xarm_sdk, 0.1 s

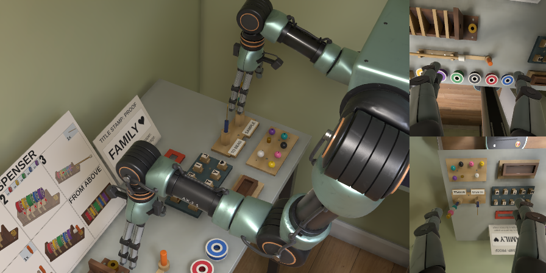R 456 -305 1035, 0 0 -100, 0 100 0, 126, tips 0 -75 146, 12 74 147, -12 74 147. L 486 175 971, 0 0 -100, 0 -100 0, 126, tips 0 75 145, 12 -74 147, -12 -74 147. Base. Camera 15 868 2127, 30 -63 -71, -89 -45 2
right.set_servo_cartesian([455.5, -305.1, 1035.1, -180.0, 0.1, -180.0])
right.set_gripper_position(850)
right.move_thumb(0.0, -74.9, 145.6)
right.move_index(11.5, 73.7, 146.7)
right.move_middle(-11.5, 73.7, 146.7)
left.set_servo_cartesian([486.1, 174.5, 970.9, -180.0, 0.1, 0.0])
left.set_gripper_position(850)
left.move_thumb(0.0, 75.1, 145.4)
left.move_index(11.5, -74.1, 146.5)
left.move_middle(-11.5, -74.1, 146.5)
base.move(0.0, 0.0, 0.0)

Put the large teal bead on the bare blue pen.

right.set_servo_cartesian([419.4, -323.4, 1026.0, -180.0, -0.1, -180.0])
right.move_index(11.5, 73.6, 146.8)
right.move_middle(-11.5, 73.6, 146.8)
left.set_servo_cartesian([486.4, 174.7, 970.8, -180.0, 0.1, 0.0])
base.move(0.1, 0.1, 0.0)
